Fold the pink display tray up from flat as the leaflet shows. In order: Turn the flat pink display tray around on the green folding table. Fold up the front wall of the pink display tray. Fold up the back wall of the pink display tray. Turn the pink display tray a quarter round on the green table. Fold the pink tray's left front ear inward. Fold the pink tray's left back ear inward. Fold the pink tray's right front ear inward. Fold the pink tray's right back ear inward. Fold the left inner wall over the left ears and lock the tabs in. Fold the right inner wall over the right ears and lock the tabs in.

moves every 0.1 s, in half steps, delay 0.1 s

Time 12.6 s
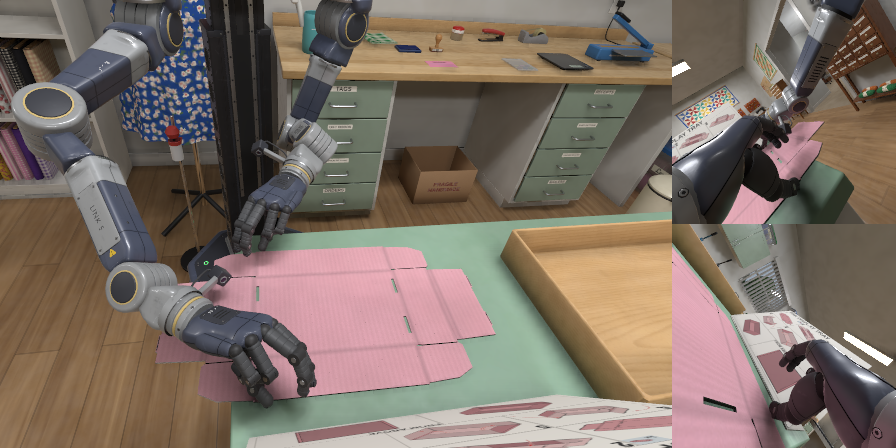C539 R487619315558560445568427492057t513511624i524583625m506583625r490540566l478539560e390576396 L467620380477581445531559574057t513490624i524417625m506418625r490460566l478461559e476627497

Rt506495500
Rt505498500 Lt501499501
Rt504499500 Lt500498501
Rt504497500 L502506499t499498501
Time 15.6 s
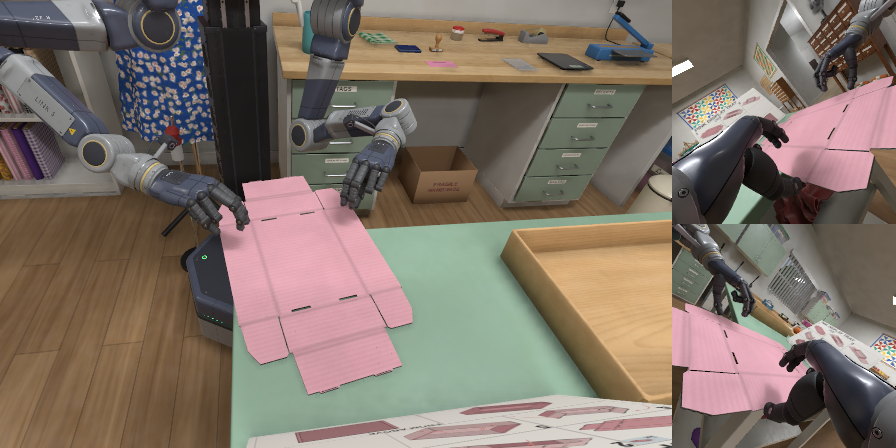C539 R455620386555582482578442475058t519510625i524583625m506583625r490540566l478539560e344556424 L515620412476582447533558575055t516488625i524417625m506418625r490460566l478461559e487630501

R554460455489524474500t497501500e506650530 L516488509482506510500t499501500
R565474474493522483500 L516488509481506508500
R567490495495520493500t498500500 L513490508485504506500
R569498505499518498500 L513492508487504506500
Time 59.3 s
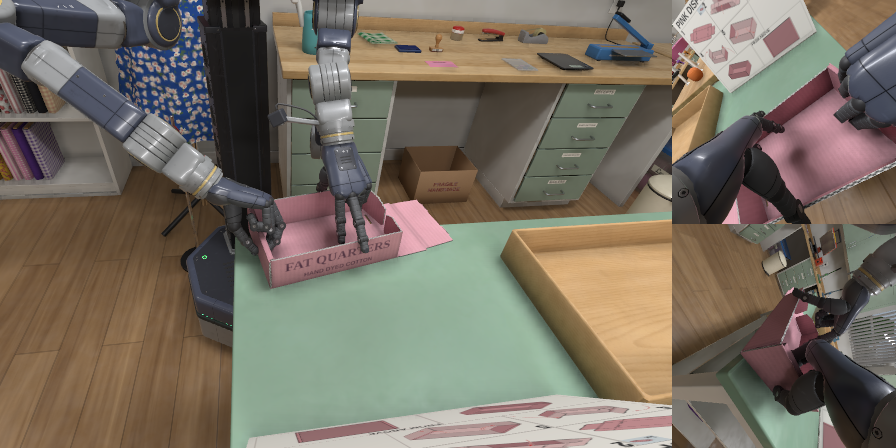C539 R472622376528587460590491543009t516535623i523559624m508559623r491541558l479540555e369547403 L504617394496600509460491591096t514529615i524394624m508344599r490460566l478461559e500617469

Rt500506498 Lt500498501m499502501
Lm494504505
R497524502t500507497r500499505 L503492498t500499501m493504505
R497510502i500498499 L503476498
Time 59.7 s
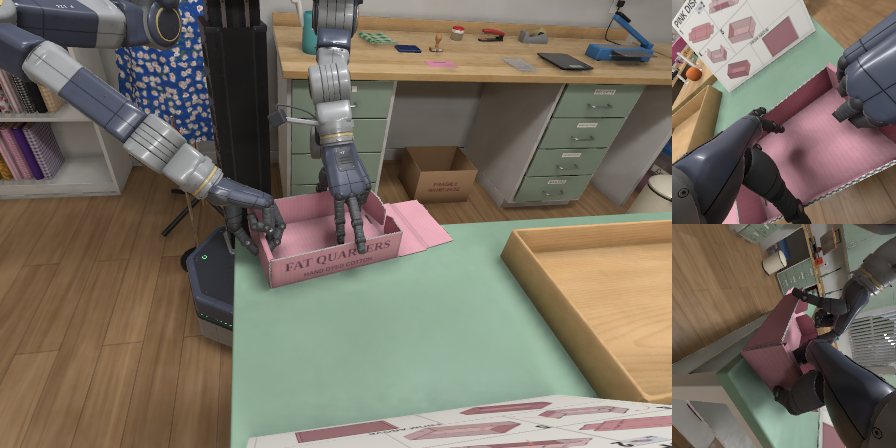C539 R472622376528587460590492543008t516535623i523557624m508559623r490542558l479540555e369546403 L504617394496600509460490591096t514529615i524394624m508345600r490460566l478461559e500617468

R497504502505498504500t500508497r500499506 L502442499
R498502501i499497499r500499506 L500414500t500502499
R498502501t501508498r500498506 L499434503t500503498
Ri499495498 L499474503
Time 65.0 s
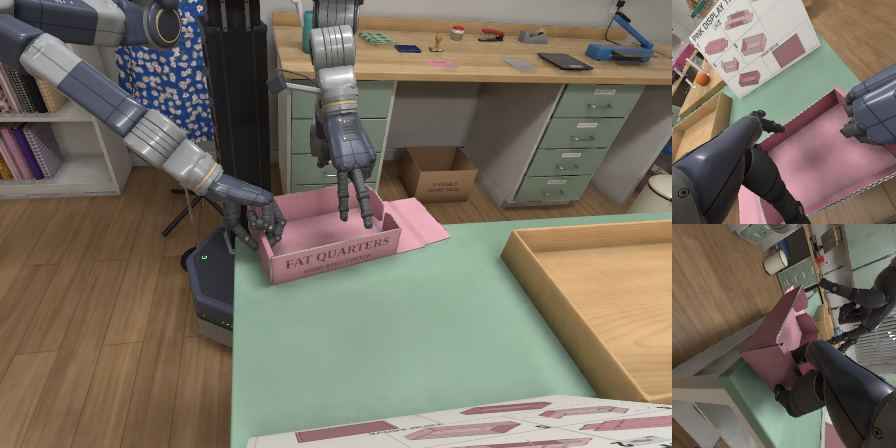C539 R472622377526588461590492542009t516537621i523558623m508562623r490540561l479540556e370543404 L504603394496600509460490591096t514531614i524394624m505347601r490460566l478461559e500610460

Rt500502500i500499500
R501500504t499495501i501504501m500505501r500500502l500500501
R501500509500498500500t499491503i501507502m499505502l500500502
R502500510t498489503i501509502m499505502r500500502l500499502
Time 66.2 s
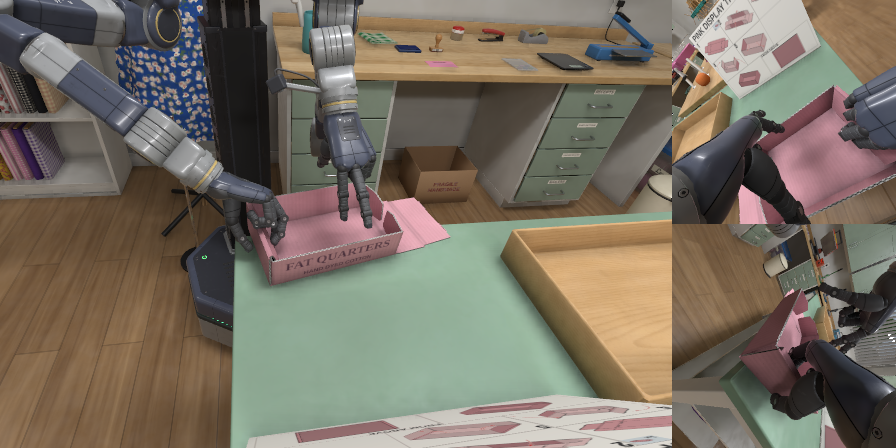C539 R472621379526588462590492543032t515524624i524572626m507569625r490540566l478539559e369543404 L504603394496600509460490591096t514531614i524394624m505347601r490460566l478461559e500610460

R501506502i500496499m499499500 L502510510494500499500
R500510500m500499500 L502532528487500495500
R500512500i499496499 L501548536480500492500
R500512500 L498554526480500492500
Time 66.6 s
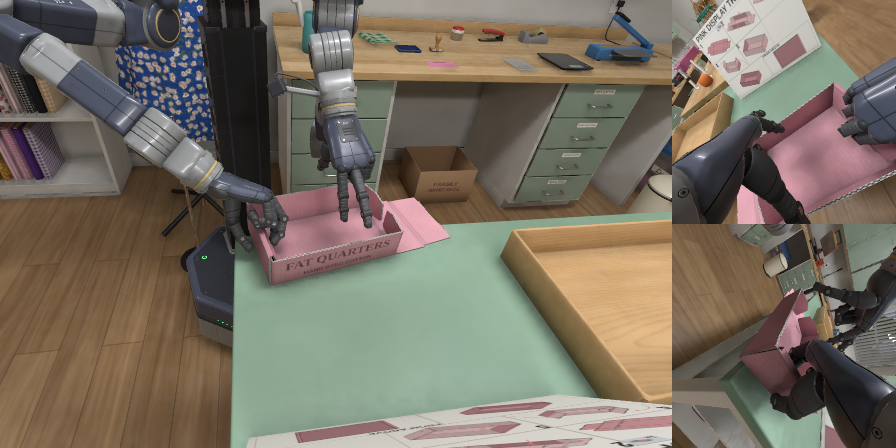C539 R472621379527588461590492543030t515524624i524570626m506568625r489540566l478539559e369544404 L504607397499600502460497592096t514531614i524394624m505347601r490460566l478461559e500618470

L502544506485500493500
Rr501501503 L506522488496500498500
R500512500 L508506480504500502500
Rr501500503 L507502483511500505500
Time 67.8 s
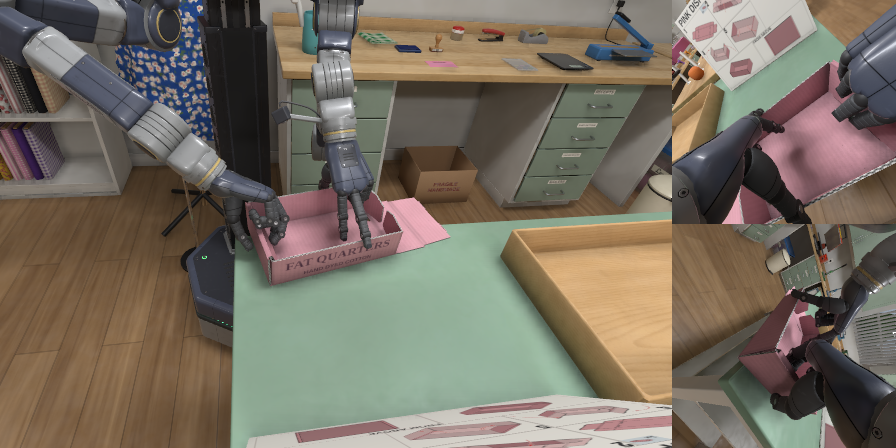C539 R472621379523589460591495542030t515524625i524569626m507568625r490540569l478539559e371540404 L505617397496600508460491591096t515529615i524394624m505343597r490460566l478461559e501619470

Rr500500498 Lm498512513
hold
Rr500500498
R500502500
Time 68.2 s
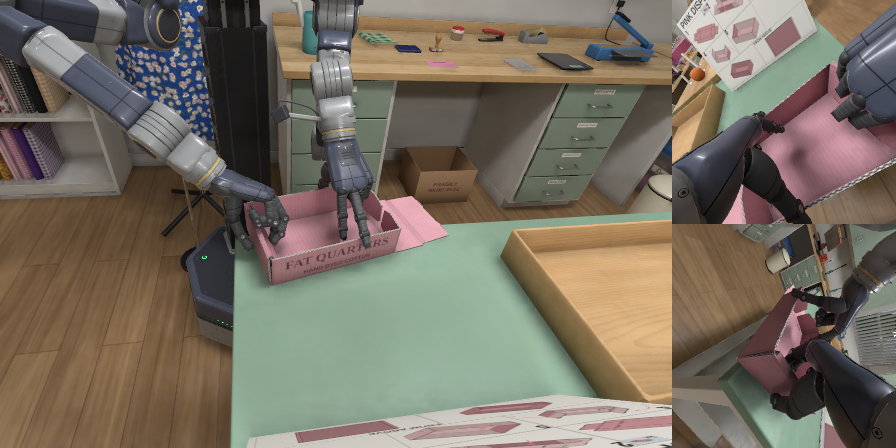C539 R472621379523589460591495542029t515524625i524569626m507568625r490540567l478539559e371540404 L505616397497600507460492591096t515529615i524394624m503348604r490460566l478461559e501619470

hold
hold
hold
Rt500506500m500495500
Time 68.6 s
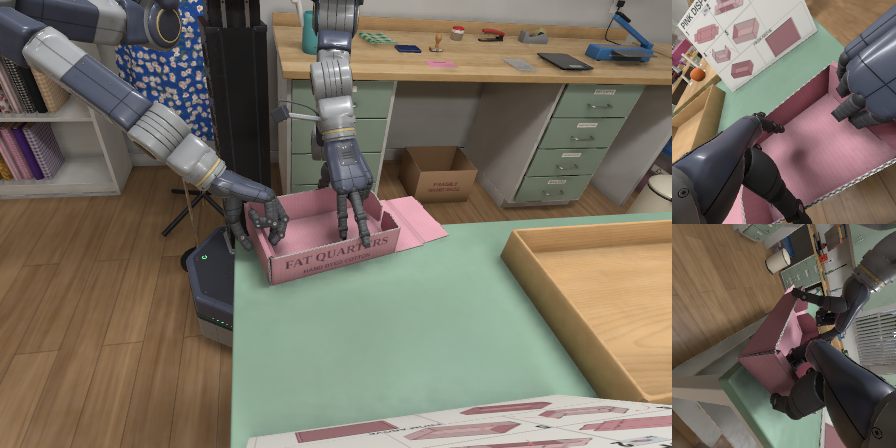C539 R472621379523589460591495542029t515524625i524568626m507568625r490540566l478539559e371541404 L505616397497600507460492591096t515529615i524394624m503348604r490460566l478461559e501619470

Ri500499500
Rm500495500
Rt500505500m499500500
Rt500504500m500501500
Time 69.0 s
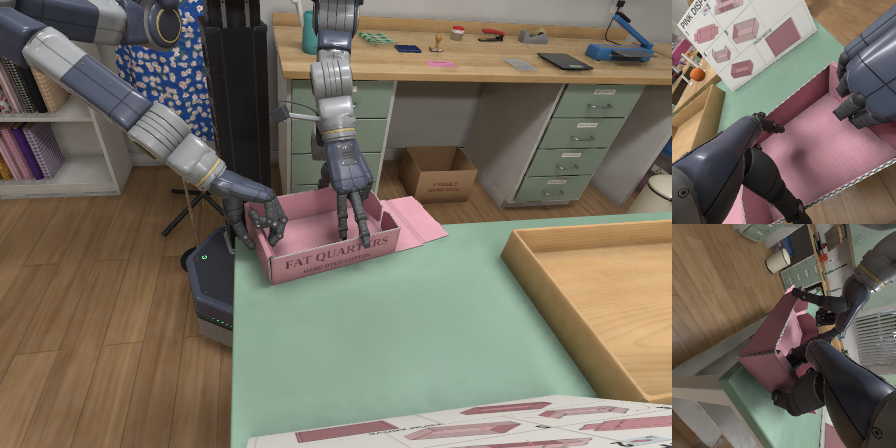C539 R472621379523589460591495542022t515530625i524568626m507565626r490540566l478539559e371541404 L505616397497600507460492591096t515529615i524394624m503348604r490460566l478461559e501619470

Rt500505500
Rt501506498i499495499m500495498
Rt502522491i498486496m499486494r500500497l501500498
Rt505536481i497479492m499479490
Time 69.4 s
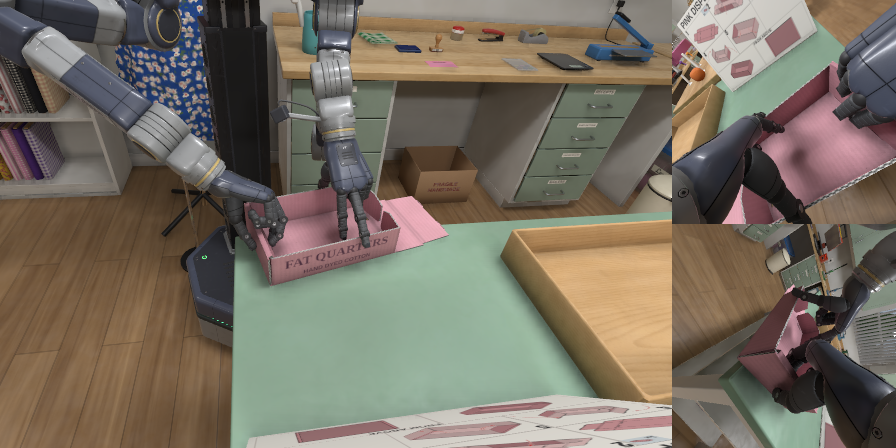C539 R471621378523589460591495542018t515533624i524567625m506565625r490540566l478539559e371541404 L505616397497600507460492591096t515529615i524394624m503349605r490460566l478461559e501619470

Rt505539477i498480492m499480490r500500497l501500497
Rt504534480i499486495m499484493r500500497
Rl501500498
Rr500500497l500500498
Rm497484491r500500497l500500498
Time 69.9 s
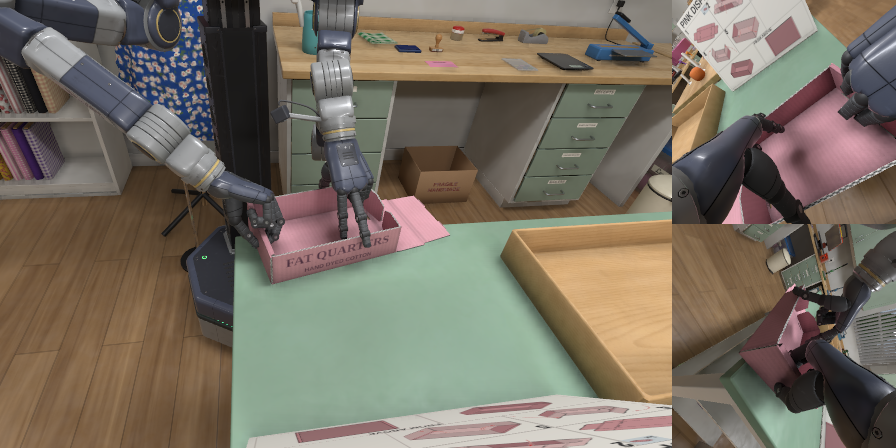C539 R471621378523589460591495542003t517540622i524558623m508558623r490540562l479539556e371541404 L505616397497600508460492591096t513529615i524394624m501350606r490460566l478461559e501619470

Rl500500498
R502500503502498499500t502520491i498493497m500491496r500500499
R501508502502498496500t501502500i500499500m505498500r500500501l500500501
R501516502501498494500t501499500i500502500m505501500
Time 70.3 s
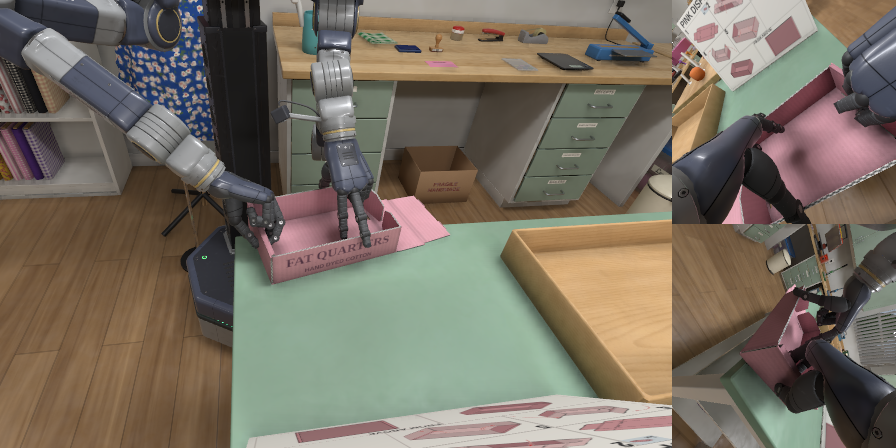C539 R471621378524589461590494543004t516540622i523558624m504558623r490540559l479540553e369543404 L505616397497600508460492591096t514529615i524394624m501350606r490460566l478461559e501619470

R502524503t500498500i501502500m502502500
R501528502r500500502
R499532503i500501500r500500502
R498534504i500499500
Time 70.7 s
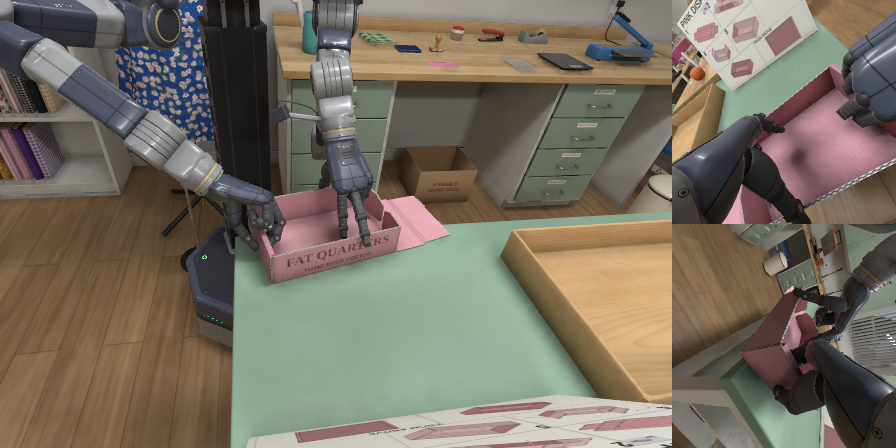C539 R472622378527587460590492543010t516536623i524560624m507560624r490540558l478540555e368547404 L505616397497600508460492591096t514529615i524394624m501350606r490460566l478461559e501619470

Ri500498500
Rt501503499
hold
Rt501504498r500499505
Rt500494500i500506501m500506501l501500502
R497536502t499491500i500508501m500507501r500499511
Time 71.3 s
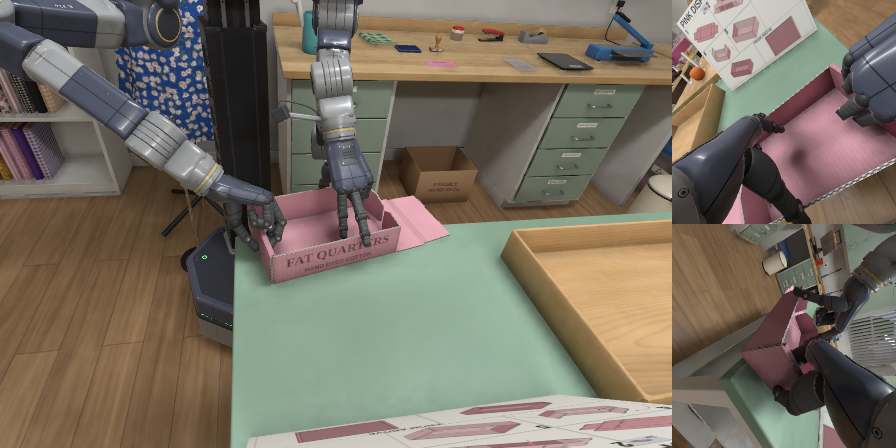C539 R472622378528587459590492543010t517535622i524559624m507561624r490541557l478540555e369547404 L505616397497600508460492591096t514529615i524394624m502350606r490460566l478461559e501619470

Rt499489501i499508501m499506501r500499512
Rt499494502m499503501r500500513l500500502
R498538504506498505500r500501512
Ri500501501r499501512l500500502
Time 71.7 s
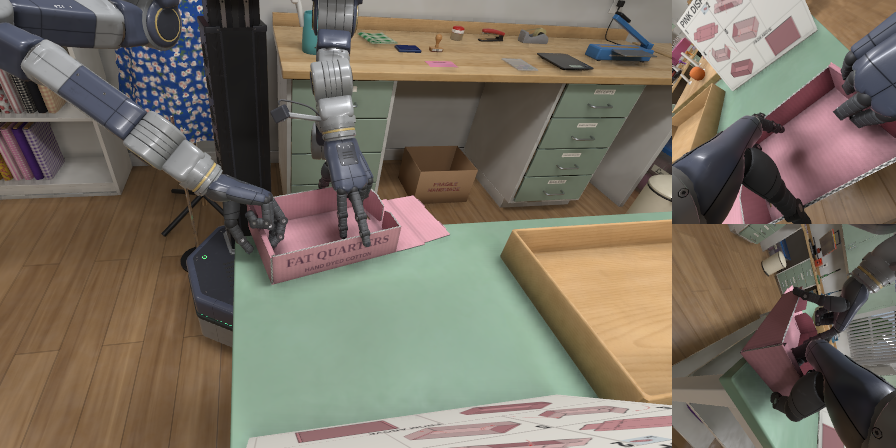C539 R472622378529587459590491543028t515525624i523567625m506568625r491539560l478539557e368548404 L505616397497600508460492591096t514528615i524394624m501349605r490460566l478461559e501619470

Rr499502512
Rr499502513
Rl501500501
R502542503r500503513 Lt500503498m505495494
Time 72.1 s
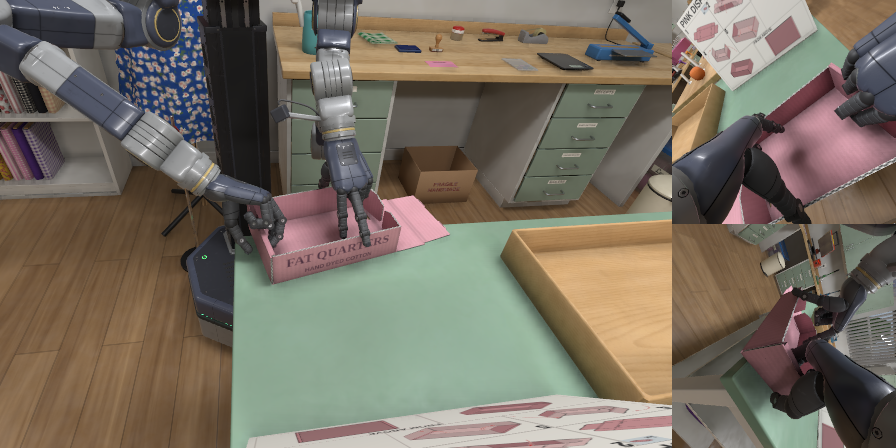C539 R471622378529587460590490543028t515525625i524568626m506568625r490538562l478539559e367548404 L505616397497600508460492591096t514528615i524394624m501349605r490460566l478461559e501619470

R502548503r499504513 Lt500502499m509493491
R503552505r499504513 Lt500501500m511494491
R505556504r499505514 Lt500501499m505497495
R505558504 Lm497502502
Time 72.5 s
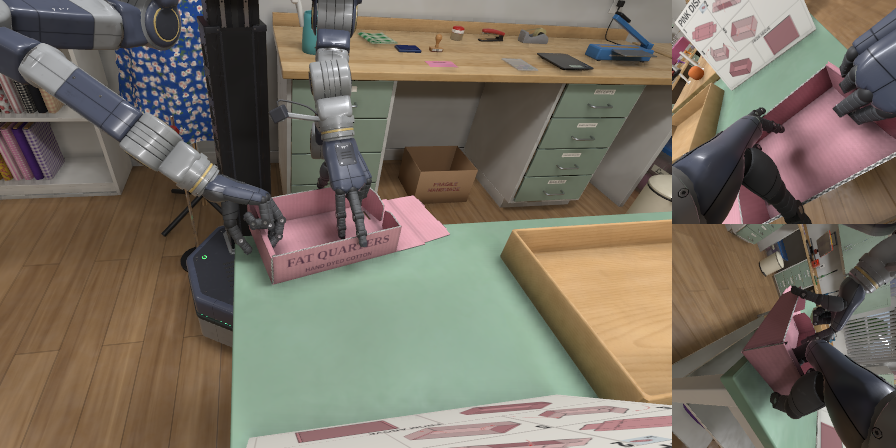C539 R471622378530586459590489543028t515525625i524568626m506568625r490539564l479539559e366549405 L504617398497600509460491591096t514527617i524394624m511343596r490460566l478461559e501619471

R504504495501500502500t500501500i500499500 Lm494503505
R507504495501500502500r498505514
Rm500499500r499503506 Lm497502503
Rr499501505 Lt499498502m498504505
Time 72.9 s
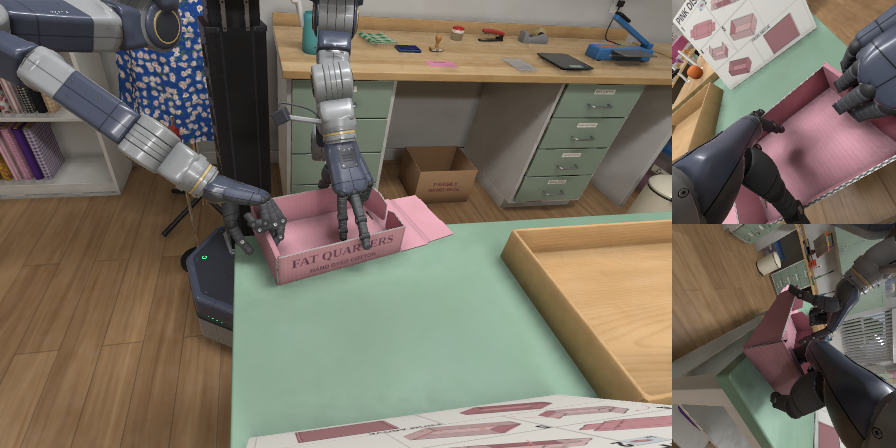C539 R472621377532585459590487543027t516526625i524568626m506569626r489542574l479539559e365550405 L505617397496600509460490591096t514531613i524394624m504345600r490460566l478461559e501619470

Rr500501502 Lt499497502m499505506
Rm500498499r500500503 Lt499496502m499506507
R501512504i500499499r500501498 Lt500499500m501507507
R501516504r500500498 Lt500498501m502507507
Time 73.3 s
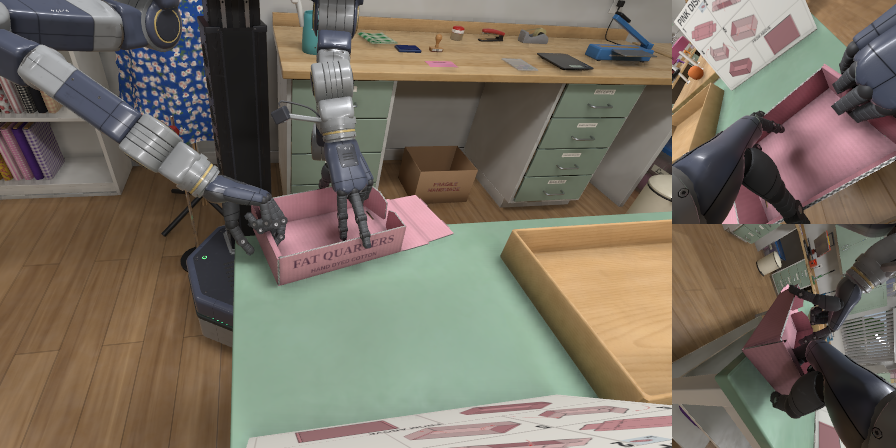C539 R472621377531586459590488542027t516526625i524568626m506568625r490542574l479539559e366549405 L505617397496600509460491591096t513530614i524394624m503347602r490460566l478461559e501619470

R499522506m500498499r500500497 Lt501498501m503507507
R498526504r500499499 Lm504505505
R496530505r500499498 Lm504504504
Rr500498499 Lt500499501m504503503
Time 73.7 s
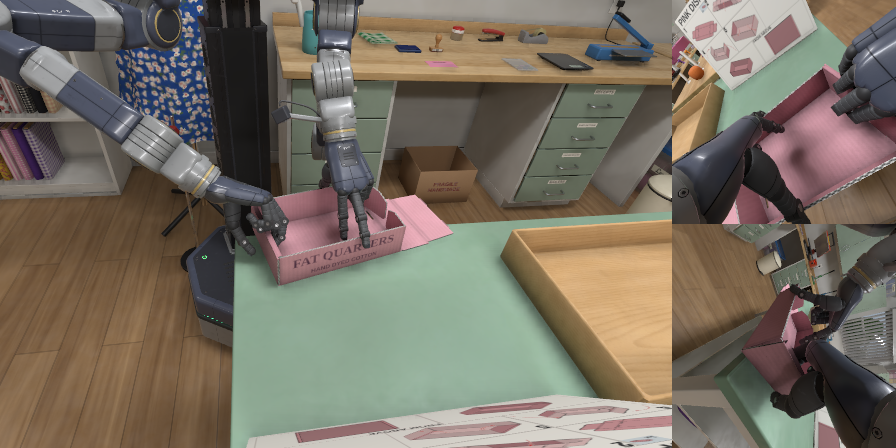C539 R473622377532585458590488543026t516526625i524567625m506567625r490543570l479539559e366550405 L505617397496600509460491591096t514530614i524394624m505348603r490460566l478461559e501619470

R493530505m500500501r500498499 L498504501
Rm500501501
Rr500497500
Rt500506500i500496501m500495500r500497499
R491530504
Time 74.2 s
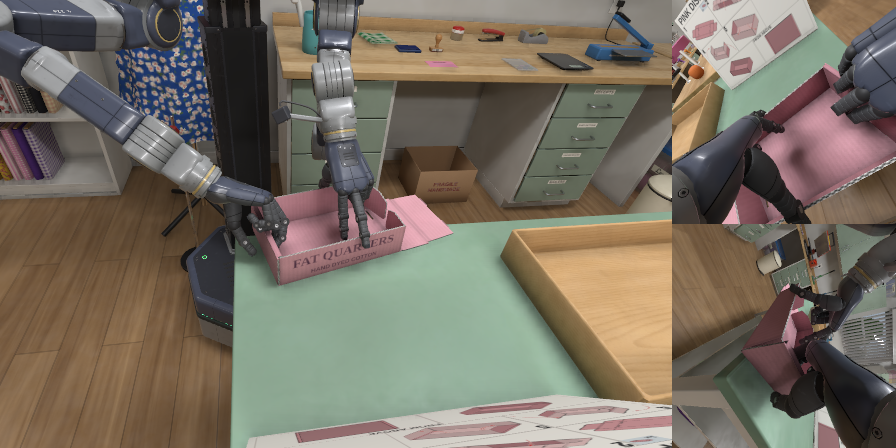C539 R473622377532585458590488543026t515526625i524567625m507567625r490543567l479539559e366550404 L505617397496600509460491591096t514530614i524394624m506347602r490460566l478461559e501619470

R491532504i500495500m500494500r500498499
Rt499505500i500493500m500499500
Rt499505500i500493500
Rt500505500i500499500
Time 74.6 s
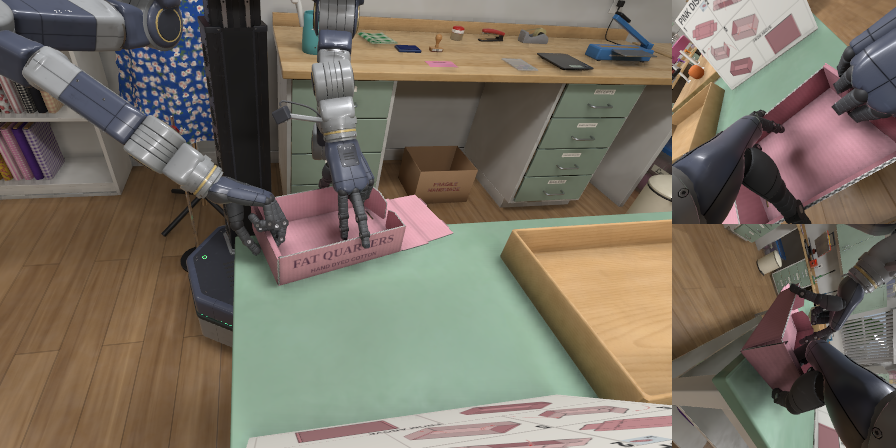C539 R473622377531585458590488543015t515533625i524562626m507563626r490543566l479539559e367550404 L505617397496600508460491591096t514530614i524394624m506347602r490460566l478461559e501619470

Rt500505500
Rt500505500
Rt500505500
Rt500503499i500497499m500498499
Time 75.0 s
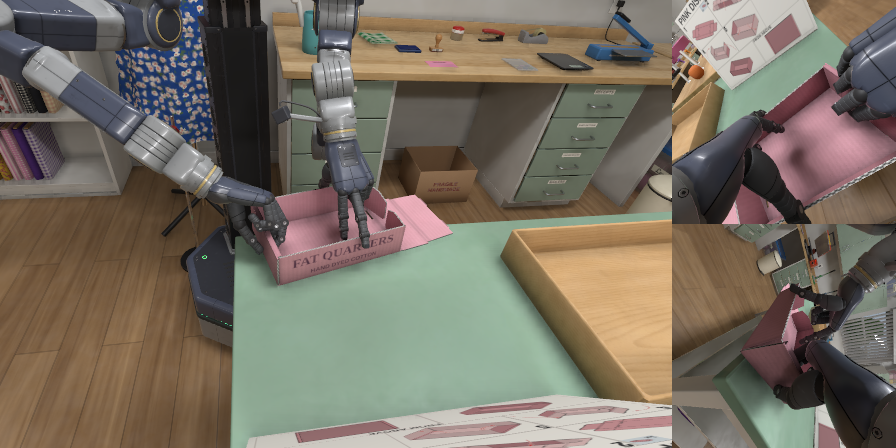C539 R473622377531585458590488543009t515539625i524562626m507564626r490543566l479539559e367550404 L505617397496600508460491591096t514530614i524394624m507347602r490460566l478461559e501619470

R489530505t501513495i498490497m499492497r500498500l500500499
R492526506t503527486i497483494m499485493r500499499l500500497
Rt506539475i496476489m499479489r499500498
Rt506540474m499480489r499500498
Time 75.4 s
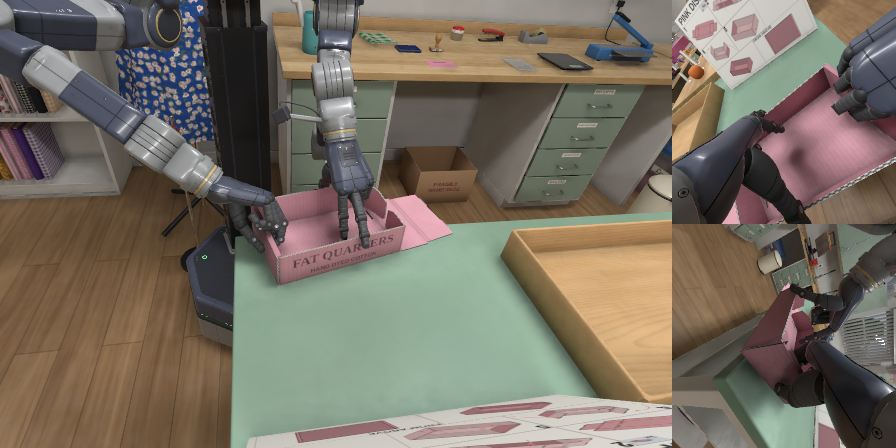C539 R473622377531585458590488542005t515541624i524560626m506561625r490543565l479539558e367549404 L505617397496600508460491591096t514530614i524394624m507347602r490460566l478461559e501619470

Ri498477490r499500498l501501498
Ri501478490r500501498l501501498
Rl500501498
Rl500500498
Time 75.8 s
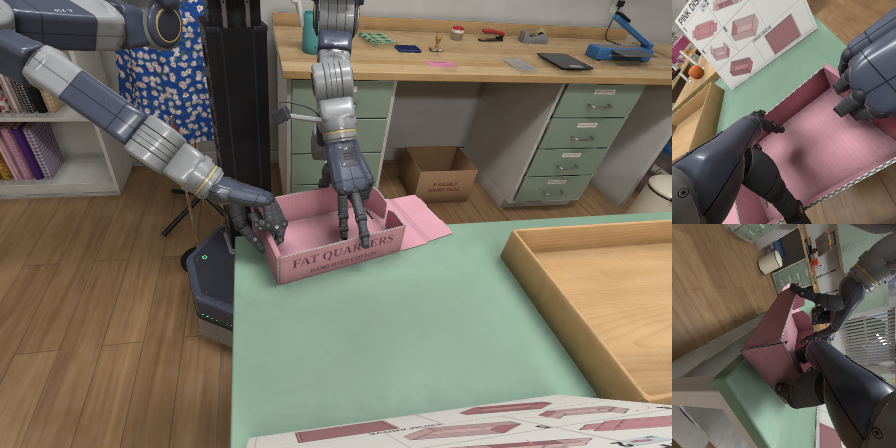C539 R473622377531586458590489542003t515542623i521559625m509560624r489547562l479540555e367549404 L505617397496600508460491591096t514530614i524394624m507347602r490460566l478461559e501619470

hold
R493524505t506533481i500480492m497484492l500500498
R495528503t504527487i501484494m497487495l500500498
R495530503t503520492i501488496m497491497r500499499
R495534503t503517493i499490496m498493497l500501498 Lt499501500m498499500
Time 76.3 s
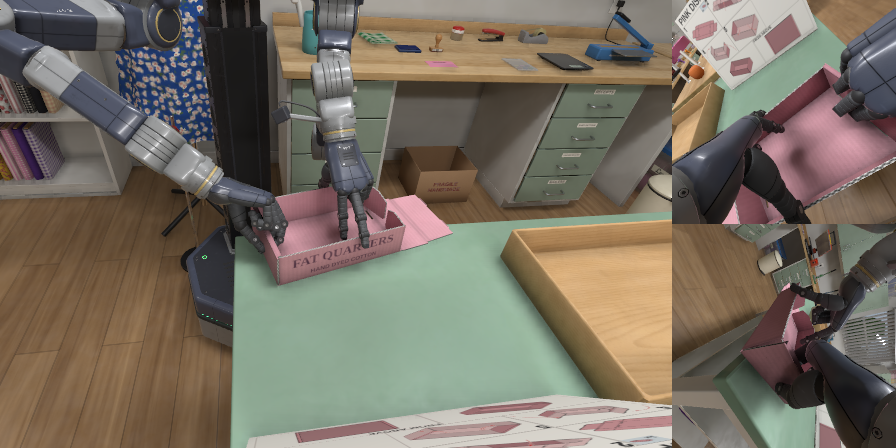C539 R473622377531585458590488542003t514541624i523559625m508560624r490547561l479540552e367549404 L505617397496600508460491591096t514530614i524394624m506347602r490460566l478461559e501619470

R495538503t502514494i499492497m499494497l500501499 Lt499500500m496499499
Rt502513495i499493497m499495498 Lt500499500m495500500
R493540505t502511496i499494498m499496499l500501500 Lm496502502
Rt502510497 Lt500501500m497497496
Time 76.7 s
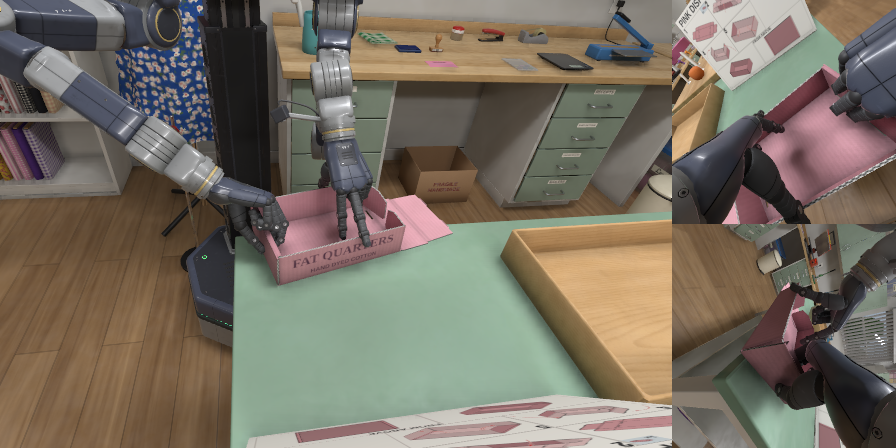C539 R474622377531585458590488542005t515540624i524559625m506560624r490547561l479541551e368550404 L504617397497600508460491591096t514530614i524394624m502345600r490460566l478461559e501619470

Ri499495499r500498499 Lt500501500m500494492
Rt501509497m500497499 Lt500499501m502495492
Lm504497494
R492540503t501505498i500498499m500499499r500499500 Lt499500500m503501502
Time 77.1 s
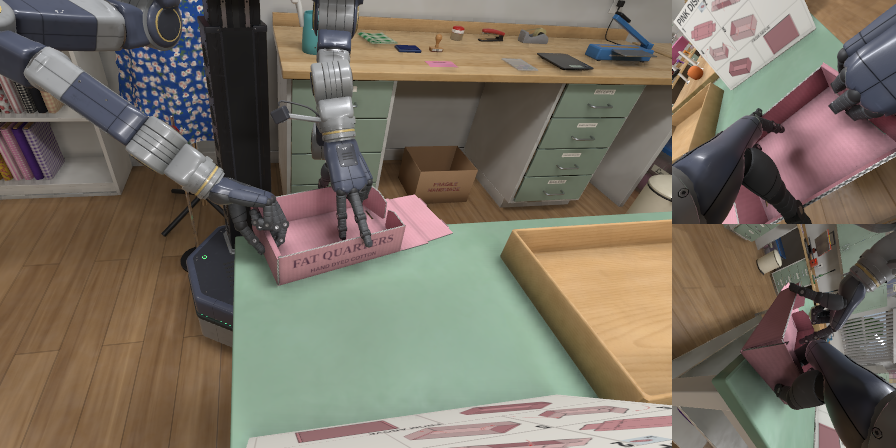C539 R474622377531585458590488542005t515539624i524558625m506560625r490547560l479542551e368550404 L505617398496600509460490591096t514529615i524394624m503341595r490460566l478461559e501619470

R495540503t500501500i500501500m499500500r500500501
Rt500499500i500502500m500502500
Rt500498500i500503500m500503500 Lt499500500m500503503
Rt500497500i500504500m500504500 Lm500503504
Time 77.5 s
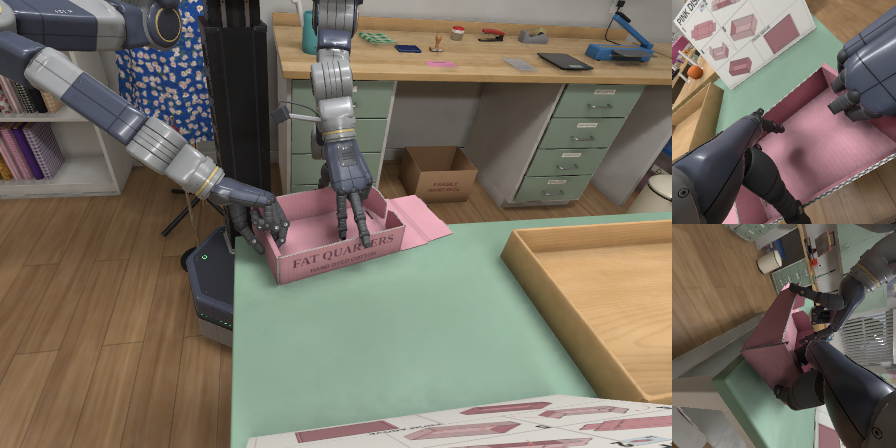C539 R474622377532585458590488542010t514537624i524561625m506562625r490547560l479542551e368550404 L505617398496600509460490591096t514528616i524394624m505343597r490460566l478461559e501619470

Rt500492500i500506500m500505500r500498502l500499501 Lm499504505
Rt500492500i500503500m500503501l500499503 Lm499505505
Rm500501501r500496504l500499503 Lt500501499m499506507
Rr500496505l500498506 Lm499507507
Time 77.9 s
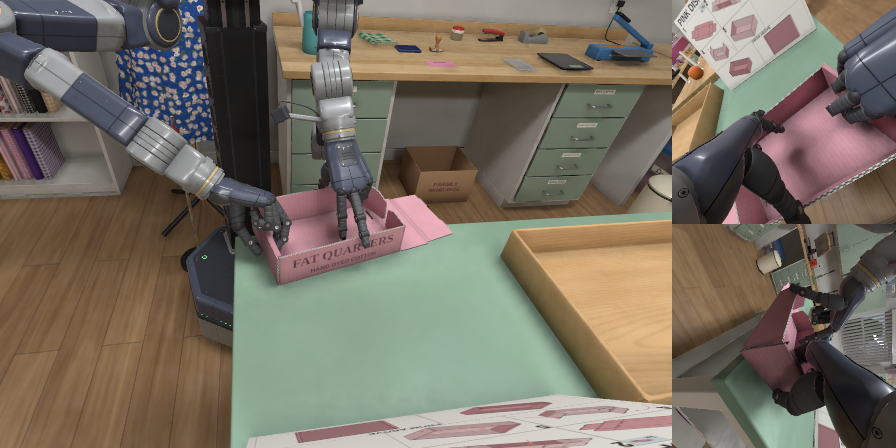C539 R474622377532585457590488543021t514530624i524565625m506566625r490546560l479541553e368550404 L505617398496600509460491591096t514528616i524394624m504346601r490460566l478461559e501619470

Rt501499500r500493508l500499504e499528498 Lt500501499m499507507
Rr500493509l500500503e497542499 Lm499508507
Rr499494509l500500502e494546499 Lt500498501m499506506
Rr499496509e497552502 Lm499504505
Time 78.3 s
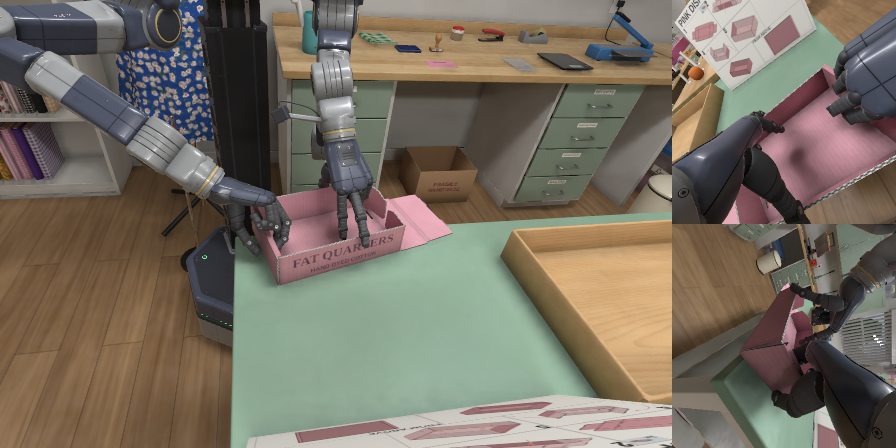C539 R474622377532585457590488543022t515528624i524565625m506566626r490540563l478540558e366554404 L505617397497600508460491591096t514530614i524394624m504349603r490460566l478461559e501619470

Re495550503
R491544501502498513500r500498508l501500501e507516495
R490542500498498521500r500499508e523482487 Lm500503504
R490542500497500524500r500500508e530468484 Lm500502503
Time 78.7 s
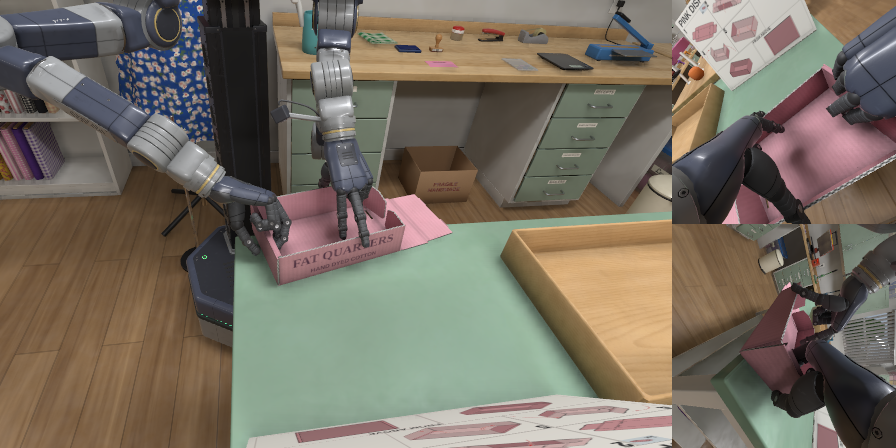C539 R474622377528585455590493543022t515528624i524565625m506566626r490538565l479539559e367554404 L505617397497600508460491591096t514530614i524394624m504347603r490460566l478461559e501619470

R487542499497500524500 Lm501502503
R487542499497500524500
R487540499497500524500r500501508
hold
